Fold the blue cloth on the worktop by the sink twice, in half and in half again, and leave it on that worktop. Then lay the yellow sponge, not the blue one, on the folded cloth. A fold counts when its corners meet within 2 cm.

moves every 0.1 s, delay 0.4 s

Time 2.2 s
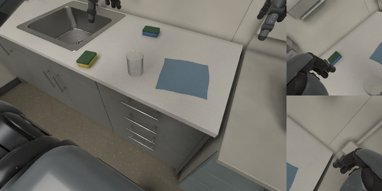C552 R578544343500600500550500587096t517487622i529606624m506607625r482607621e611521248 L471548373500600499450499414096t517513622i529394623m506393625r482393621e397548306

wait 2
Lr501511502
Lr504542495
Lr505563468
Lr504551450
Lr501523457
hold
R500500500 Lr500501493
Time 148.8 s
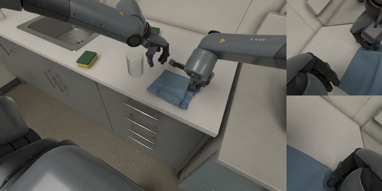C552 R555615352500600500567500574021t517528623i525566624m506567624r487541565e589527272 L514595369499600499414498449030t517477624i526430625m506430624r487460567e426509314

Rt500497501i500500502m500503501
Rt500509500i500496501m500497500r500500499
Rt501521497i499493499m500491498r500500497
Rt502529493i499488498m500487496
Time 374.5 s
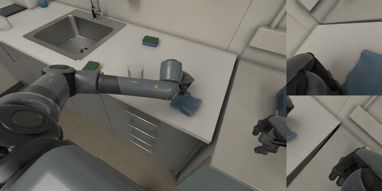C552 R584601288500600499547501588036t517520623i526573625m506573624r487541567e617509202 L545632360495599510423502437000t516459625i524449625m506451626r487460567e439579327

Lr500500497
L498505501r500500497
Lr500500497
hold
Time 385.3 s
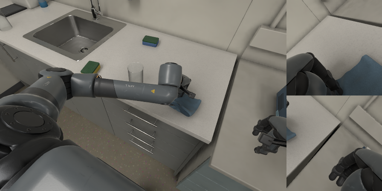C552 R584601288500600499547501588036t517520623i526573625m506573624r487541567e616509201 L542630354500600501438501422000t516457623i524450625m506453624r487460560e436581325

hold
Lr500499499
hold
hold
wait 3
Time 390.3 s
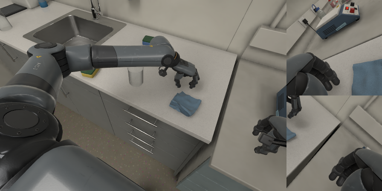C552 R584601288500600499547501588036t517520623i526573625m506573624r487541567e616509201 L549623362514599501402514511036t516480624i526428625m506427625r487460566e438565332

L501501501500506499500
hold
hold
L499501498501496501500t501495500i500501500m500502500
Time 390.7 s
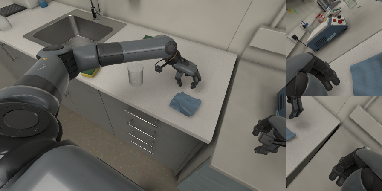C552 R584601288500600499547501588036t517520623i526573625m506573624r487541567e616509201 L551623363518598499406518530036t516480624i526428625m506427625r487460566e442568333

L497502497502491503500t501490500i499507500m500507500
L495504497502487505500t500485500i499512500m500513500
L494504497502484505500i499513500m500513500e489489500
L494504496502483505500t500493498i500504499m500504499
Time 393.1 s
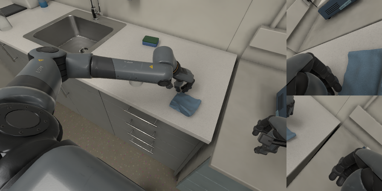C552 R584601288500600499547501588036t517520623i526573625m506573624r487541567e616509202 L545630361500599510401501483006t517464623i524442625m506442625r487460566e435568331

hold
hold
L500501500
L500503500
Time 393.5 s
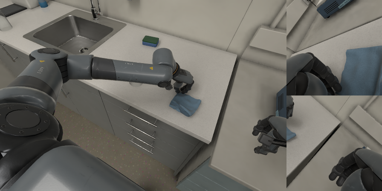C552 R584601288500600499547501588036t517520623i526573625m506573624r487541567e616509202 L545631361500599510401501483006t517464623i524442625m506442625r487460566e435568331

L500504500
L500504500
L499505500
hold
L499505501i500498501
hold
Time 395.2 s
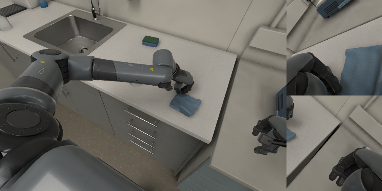C552 R584601288500600499547501588036t517520623i526573625m506573624r487541567e617509202 L546632361500599510401502483005t517464623i524443624m506442625r487460566e436569331

L499506500500500501500
hold
Lt500502500i500497501
Li500498501
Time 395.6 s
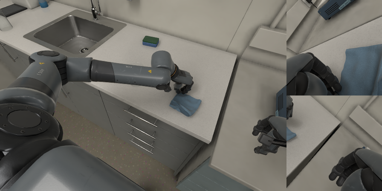C552 R584601288500600499547501588036t517520623i526573625m506573624r487541567e617509202 L545632361503599513402505483005t517463624i525441625m506442625r487460566e435570330

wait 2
L499506501500500500500t501502500i500498500
L498506500500500498500
L497507500499500497500
L498506500
hold
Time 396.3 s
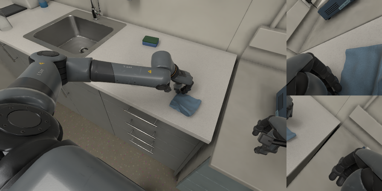C552 R584601288500600499547501588036t517520623i526573625m506573624r487541567e617509202 L545632361503599513401505484006t517464624i524442625m506442625r487460566e434570330

Lm500501500
Lt500498500i500503499m500503499r500500499
Lt501494498i500505498m500504498r500500497
hold
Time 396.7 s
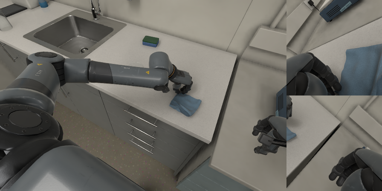C552 R584601288500600499547501588036t517520623i526573625m506573624r487541567e617509202 L545632361506599513402508484006t517463623i525440625m506442625r487460566e433570329

L500506501500500500500t501495499i500502500r500500497
Lm500501500r500500497
Lt501497500i500500501m500501500r500500497
Lt501498500r500500497
Lt501492497i500503499m500504499
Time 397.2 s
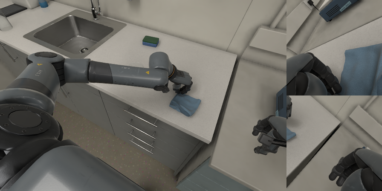C552 R584601288500600499547501588036t517520623i526573625m506573624r487541567e617509202 L545633361506599513402508484000t517459621i524445623m506446623r487460564e433570329

Lt502484493i499508497m500508496r500499498
Lt503480491i499510496m500510495r500499498
hold
L498506501r500499498
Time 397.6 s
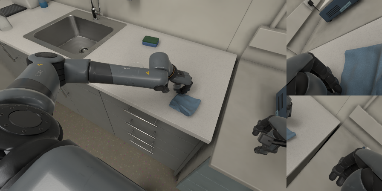C552 R584601288500600499547501588036t517520623i526573625m506573624r487541567e617509202 L545633361507599513402509484000t517458622i524446623m506447623r487460560e433570329

Li499510496
Lt503482491r500499499
hold
Lm500508496
hold
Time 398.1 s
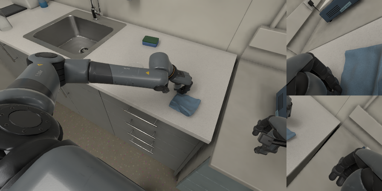C552 R584601288500600499547501588036t517520623i526573625m506573624r487541567e617509202 L545633361507599513402509484000t516455621i524447623m506450622r486458557e433570329

hold
L498504501i499511496
L498503501
L499502501
L499500501t504481491
L499499501m500508496
hold
Li499512495
Lm500509495
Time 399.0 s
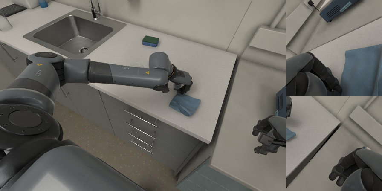C552 R584601288500600499547501588036t517520623i526573625m506573624r487541567e616509202 L545632361506599513402508484000t516455621i524447624m506450622r486457557e433570329

L500497499t503485494i499509496m500506497r500500501
L501492499t501498499i500501499m500498500r500501505
L501491499500500499500t500510502i501494500m500490502r500500507
L501494500t500512502i501493501m500489502r500502508
L500496500
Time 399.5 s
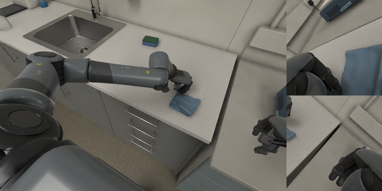C552 R584601288500600499547501588036t517520623i526573625m506573624r487541567e616509202 L545632360506599513402508484000t517455621i524447624m506450622r486457557e433570329

L500495500r500501503
L500494499i500499500
L500494500
L500496500
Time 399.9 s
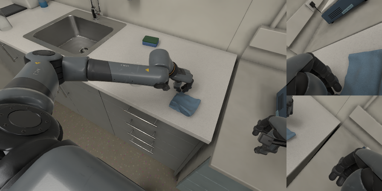C552 R584601288500600499547501588036t517520623i526573625m506573624r487541567e616509202 L545629361507599513402509484009t517465623i525440625m506440625r487460565e432568329

hold
hold
L502498501500505499500t500501500i500499500m500499500
L504498503499510498500t500507500i501493500m500494500
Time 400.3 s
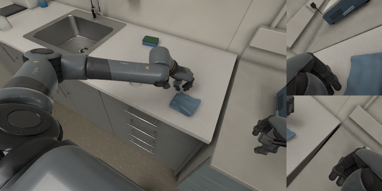C552 R584601288500600499547501588036t517520623i526573625m506573624r487541567e616509202 L545626360507599513402509484011t517467623i525439625m506439625r487459566e432567330

L506498504498514498500t500512500i501488500m500488500
L507497505497516497500m500490500
L508496505497516497500
L507496504498515497500
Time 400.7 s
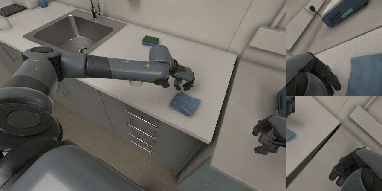C552 R584601288500600499547501588036t517520623i526573625m506573624r487541567e617509202 L546626361509599511401510491015t517469623i525437625m506437625r487459566e433566331

L505497502498512497500
L504498501498509498500
L502499500499505499500
hold
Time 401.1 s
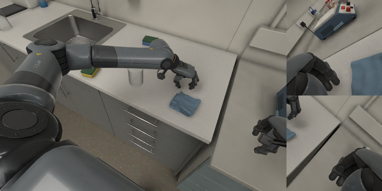C552 R584601288500600499547501588036t517520623i526573625m506573624r487541567e616509202 L550624363516599505402515514035t517479623i526427625m506427625r487459566e438563333

hold
L498501501502502503500
L495502503504504505500
L493503503506506506500
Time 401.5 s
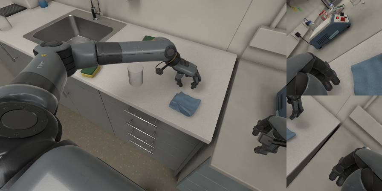C552 R584601288500600499547501588036t517520623i526573625m506573624r487541567e616509202 L551624363518598502404517522035t517479623i526427625m506427625r487459566e440564333

L491504504507507508500
L491504504507508509500
L491504503507508509500
L492503503507507508500
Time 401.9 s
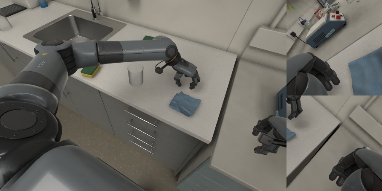C552 R584601288500600499547501588036t517520623i526573625m506573624r487541567e616509202 L549625364512599506405510529035t517479623i526427625m506427625r487459566e441563334

L493503503506506507500
L494502502505505505500
L495502502504504504500
hold
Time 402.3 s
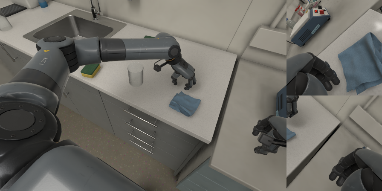C552 R584601288500600499547501588036t517520623i526573625m506573624r487541567e616509202 L544627366501599516409494540035t517479623i526427625m506427625r487459566e443561335

hold
hold
L501502500
L501505500
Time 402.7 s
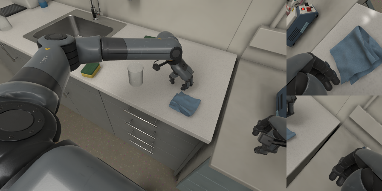C552 R584601288500600499547501588036t517520623i526573625m506573624r487541567e616509202 L542627367496598522412486545035t517479623i526427625m506427625r487459566e444560335

L500507500
L500506500
hold
hold
hold
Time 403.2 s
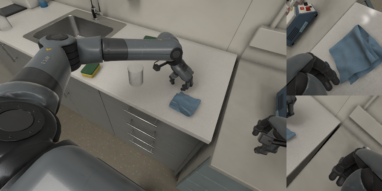C552 R584601288500600499547501588036t517520623i526573625m506573624r487541567e616509202 L542629367496598522412486545035t517479623i526427625m506427625r487459566e445561335

hold
L500500500
L500501500
hold
L500501500
L500502500
L500502500
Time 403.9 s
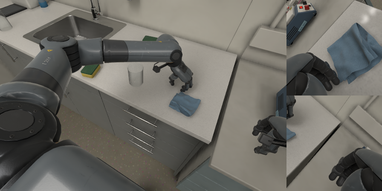C552 R584601288500600499547501588036t517520623i526573625m506573624r487541567e616509202 L542630367496598522411486545035t517479623i526427625m506427625r487459566e445561335

L500502501
hold
L499501500
hold
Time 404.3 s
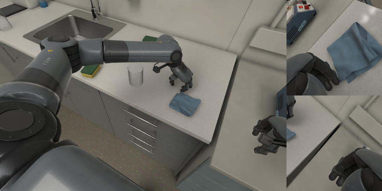C552 R584601288500600499547501588036t517520623i526573625m506573624r487541567e616509202 L542631367496598522411486545035t517479623i526427625m506427625r487459566e445562335

hold
Li500499500
L499501501
L498502502
L497501502
L497501502
L497501502
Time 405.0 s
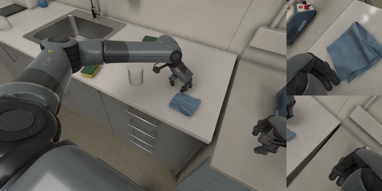C552 R584601288500600499547501588036t517520623i526573625m506573624r487541567e616509202 L542631367496598521411487545035t517479623i526427624m506427625r487459566e445562335

L497501502
hold
hold
Li500500501
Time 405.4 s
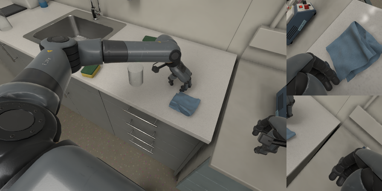C552 R584601288500600499547501588036t517520623i526573625m506573624r487541567e616509202 L541631368496598521411487545036t516479623i526427624m506427625r487459566e444561335

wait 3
R492502507499501500500
R483505515499501501500 Li500499500
R474507523498502501500
R469508527497502502500
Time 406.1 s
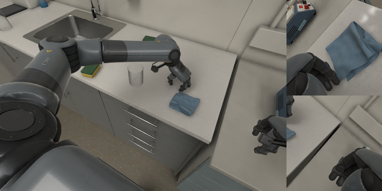C552 R584601288500600499547501588036t517520623i526573625m506573624r487541567e616509202 L541631368496598521411487545035t516479623i526427625m506427625r487459566e444561335

R467509528497502502500 Li500499500
R467509527498502502500e481498554
R467509527498503502500e478501550 L500502500i500500499
R468509527498503502500e478506545
